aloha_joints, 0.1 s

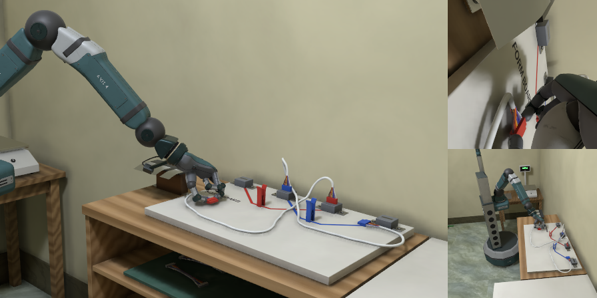R joints 71 38 102 -11 -56, 255 -628 29, -34 -55 -76, 87 -50 -2, 13, tips 18 27 108, 18 65 109, 6 45 63. Torso joints 478. Base. Camera -1012 -1205 505, 89 39 -24, 40 -92 2
[1.240, 0.658, 1.783, -0.199, -0.972, 0.14, 0.018, 0.027, 0.108, 0.018, 0.065, 0.109, 0.006, 0.045, 0.063, 0.478, 0.000, 0.000, 0.000]

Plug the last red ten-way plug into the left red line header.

[1.240, 0.666, 1.807, -0.266, -0.985, 0.00, 0.018, 0.034, 0.105, 0.019, 0.058, 0.106, 0.006, 0.045, 0.062, 0.478, 0.000, 0.000, 0.000]
